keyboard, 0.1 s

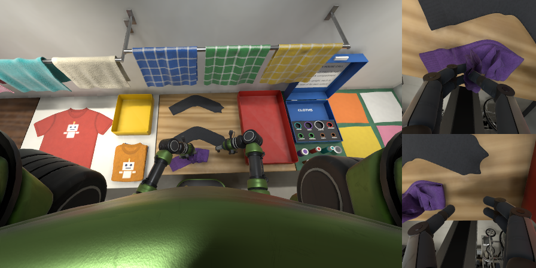R 140 913 247, -14 99 0, 99 14 0, 52, tips 0 -35 146, 12 34 146, -12 34 146. L -78 931 227, 0 100 0, 98 0 19, 0, tips 0 7 142, 12 -10 145, -12 -9 145. Base. Head 0 69. Camera 1016, 0 93 36, 100 0 0

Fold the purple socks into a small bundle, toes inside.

L> d1
